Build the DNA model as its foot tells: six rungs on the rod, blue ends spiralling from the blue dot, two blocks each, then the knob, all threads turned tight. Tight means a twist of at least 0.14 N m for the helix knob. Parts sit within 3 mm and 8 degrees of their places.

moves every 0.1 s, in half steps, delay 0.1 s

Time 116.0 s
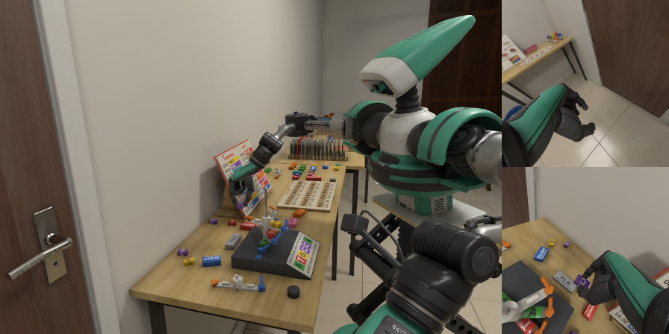C515 R488595501500599483400500504005t515532624i516562626m506544566r490541559l479541554e547543588 L519591325476595522569500573017t515476625i515430626m507457574r490460566l479461559e628545358

R518478474500444500500i501495498 L478514600502502504500
R520484468500442500500i501494498 L474518611502504504500
R521490463499442502500t501507498m500500499 L471518615503504502500
R522496462499442502500t501506499 L471520617503504502500
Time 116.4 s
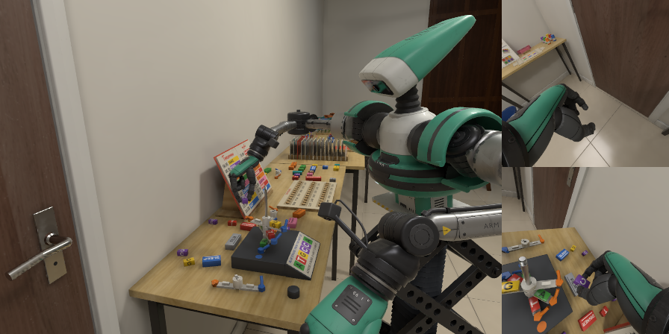C515 R492589496506599484407500464005t515532624i516562626m506544567r490541559l479541554e549542590 L514594345475594524570500571017t515476625i515430626m507457574r490460566l479461559e629545358

R524500463500442500500i500495499 L473520619503504502500
R523504464500444500500t501505499 L474518617503502502500
R520510468498452499500 L473518616505502504500
R517522472498470499500m500500501e487504485 L473518616505504504500
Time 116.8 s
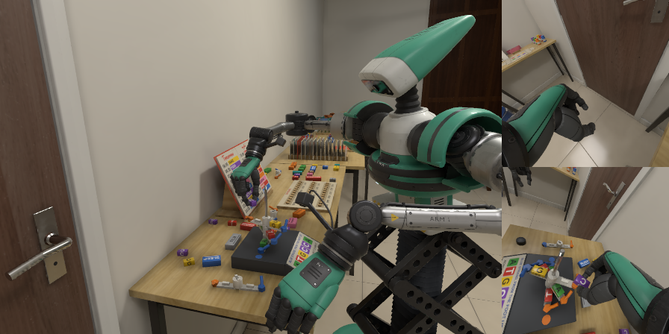C515 R497589488512599488431500428005t515533624i515562626m506544566r490541559l479541554e547543587 L508598371474593526572500570017t515476625i515430626m507457574r490460566l479461559e623552359

R514530478500488500500 L473520616503504502500e444546517
R509520489 L471518617503502502500
R504508498 L473518619503502502500
R502502501 L474520617503504502500
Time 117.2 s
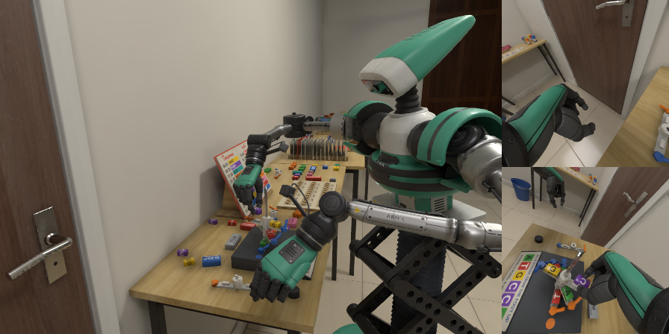C515 R500594484514598490441500419005t516533624i515562626m506544567r490541559l479541554e544544584 L501603397473592529573500568017t515476625i515430626m507457574r490460566l479461559e611563363

L473518616505504504500
L474518611e436542546
L477516601503502502500
L481512579
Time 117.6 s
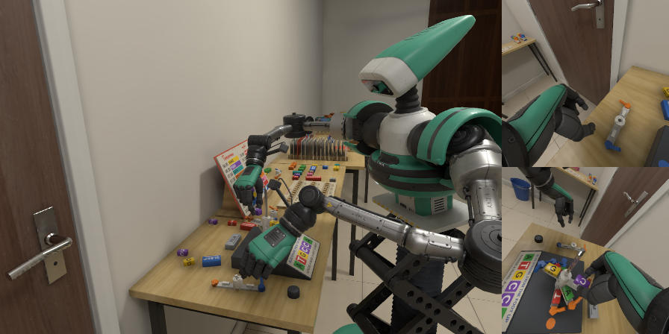C515 R500594484514598490441500419005t516533624i515562626m506544567r490541559l479541554e544544585 L495607423472591532575500566017t515476625i515430626m507457574r490460566l479461559e596574372

L488510557
L495504529
hold
hold
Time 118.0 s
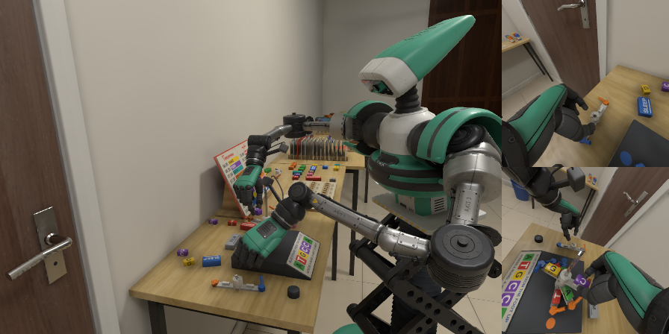C515 R500595484514598490441500419005t516533624i515562626m506544567r490541559l479541554e544544585 L492609436472590533576500566017t515476625i515430626m507457574r490460566l479461559e589579379

L500500500502502501500
L500500500
L501500498500500500500
R500500500499498502500
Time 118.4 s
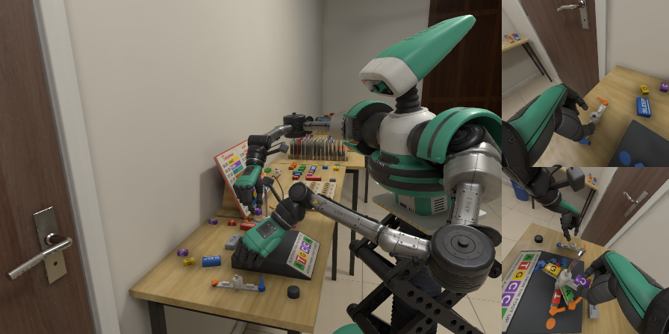C515 R500594484514598490441500419005t516533624i515562626m506544567r490541559l479541554e544544585 L492609436471590533576500565017t515476625i515430626m507457574r490460566l479461559e589579379

R502502497501492506500
R505506494502488507500
R505508494502488507500
R502508497
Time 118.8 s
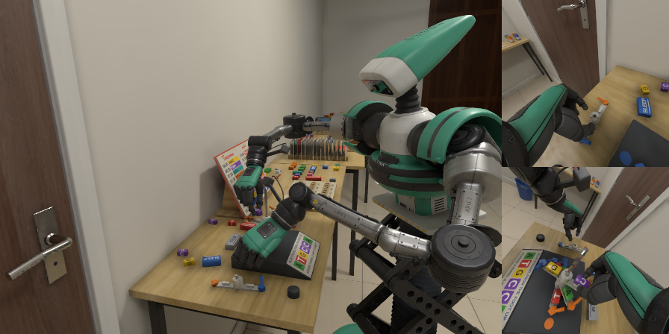C515 R500595483512599491446499416005t516533624i515562626m506544567r490541559l479541554e544545584 L492609436472590533576500565017t515476625i515430626m507457574r490460566l479461559e589579379

R501508498499498502500
R503510500
R502510501
R500510500
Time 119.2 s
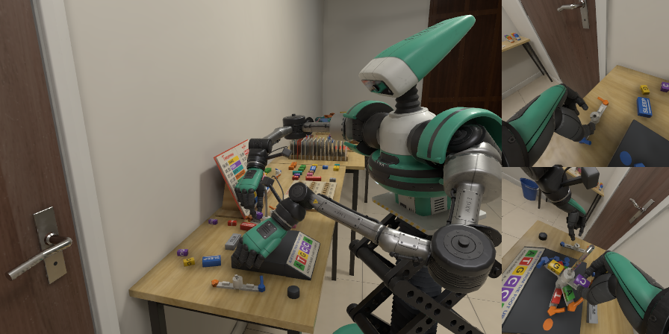C515 R501597483510599491448498415005t516533624i515562626m506544567r490541559l479541554e544545584 L492609436472590533576500565017t515476625i515430626m507457574r490460566l479461559e589579379

R500508500
R500508500
R500508500500498500500
R500508497500494500500e495488493
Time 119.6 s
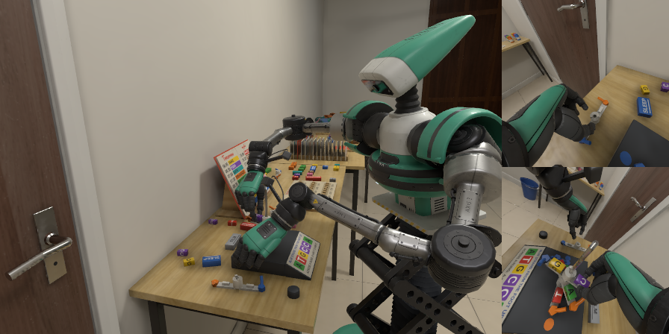C515 R501600483510599491448498415005t516533624i515562626m506544567r490541559l479541554e544546584 L492609436472590533576500565017t515476625i515430626m507457574r490460566l479461559e589579379

R500506497500494500500t500505498e493480492
Re497486498
hold
hold
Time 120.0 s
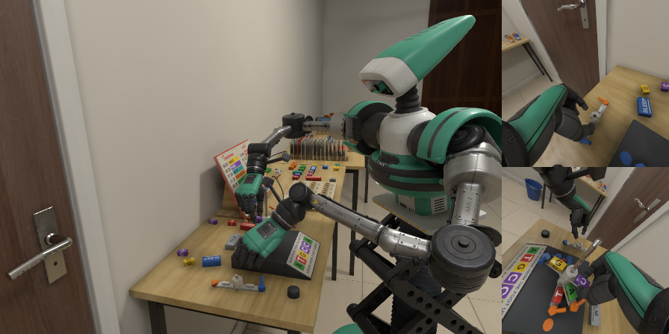C515 R501601482510599492451498413005t515533624i515562626m506544567r490541559l479541554e543544583 L492609436472590533576500565017t515476625i515430626m507457574r490460566l479461559e589579379

hold
Rt500503499i501497499 L486518502t500504500i500496500
R500498500t500501500i500499500 L473538502t500505500i500495500
Rt500499500i500501500 L473554502500502500500
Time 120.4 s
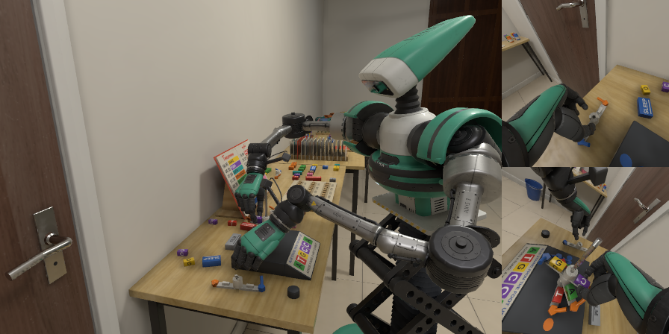C515 R501601482510599492451498413006t515532624i516562626m506544567r490541559l479541554e543544583 L490611436472590533576500565020t515477625i515428626m507457574r490460566l479461559e588580380

Rt500498500i499502500 L482560501e499512512
Rt500498500 L492550501
R500496500t500497500i499503500 L497536500
R498482503500506500500t500494500i500506500m500500502r500500502l500500502 L500520500
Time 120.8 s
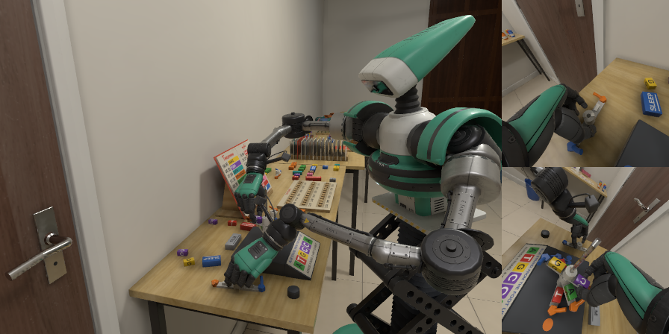C515 R500601482510599492451498413009t515530624i515564626m506544567r490541559l479541554e543543583 L487623436472590533577500564024t515480625i515426626m507457574r490460566l479461559e588583382

R492466507500514500500r500499504
R491458508500518500500m500501504r500499505
R493458505500518500500i500500499r500499503l500500502
R498474503m500500502r500500502
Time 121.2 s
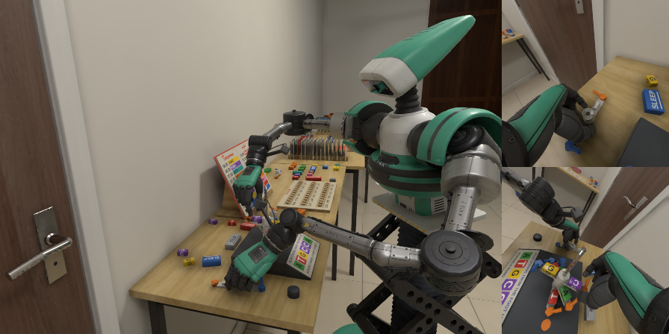C515 R499594484510599490442498419017t515525624i515570626m507544570r490540564l478541556e544541584 L487624436472590533576500564024t515480625i515426626m507457574r490460566l479461559e588584383

Rm500500502r500500502l500500502
hold
Rm500500502
R499498502500504500500l500499501 Lt500495500i500504500
R487492510498522499500 L501500498t500493500i500506500
